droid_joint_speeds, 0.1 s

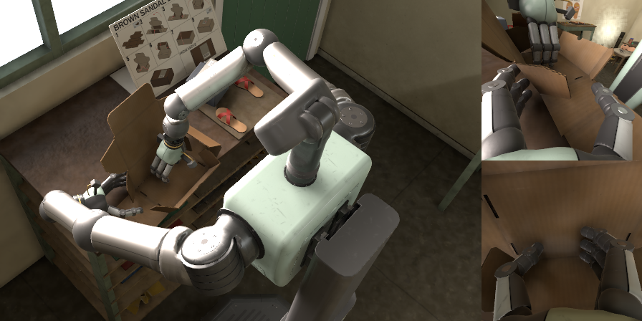R joints 91 17 -121 91 -55 -5 67, 535 -73 862, 10 5 -99, -12 99 3, 60, tips 0 -40 145, 23 38 147, 0 38 147, -23 38 146. L joints 64 18 -116 31 -27 92 112, 533 86 881, -42 -89 -20, -90 43 0, 102, tips 0 60 145, 23 -71 147, 0 -60 147, -23 -59 147. Torso joints 814. Base. Camera -224 608 2348, 34 -47 -81, -74 -67 8

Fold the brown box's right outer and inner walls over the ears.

[0.00, 0.01, 0.00, 0.00, 0.00, 0.00, -0.01, 0.52, 0.000, 0.000, 0.000, 0.000, 0.000, 0.000, 0.000, 0.000, 0.000, 0.000, 0.000, 0.000, 0.02, 0.10, 0.05, 0.21, -0.09, -0.13, -0.08, 0.13, 0.000, 0.036, 0.000, 0.000, -0.038, -0.010, 0.000, -0.038, 0.000, 0.000, -0.034, 0.000, -0.001, 0.000, 0.000, 0.00]
